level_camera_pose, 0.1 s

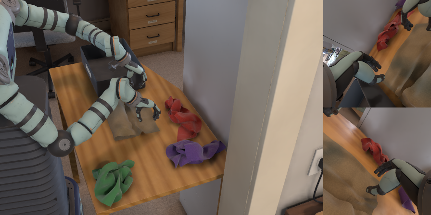R -56 1039 1220, 3 100 1, 96 -3 27, 43, tips 13 12 105, 18 67 106, 3 67 105. L -108 1000 1391, -6 100 1, -100 -6 -5, 18, tips 13 -25 104, 18 -55 105, 3 -56 105. Base. Camera 1877, 0 63 78, 100 0 0
R486760555503600501596497527043t500500500i500500500m500500500 L473750598494600501400494495018t500500500i500500500m500500500 B500500500

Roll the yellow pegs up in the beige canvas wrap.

R486760555503600501599497515047t500498500i500503500m500503500 L474746599489599501401489500010t500497499i500502499m500502500
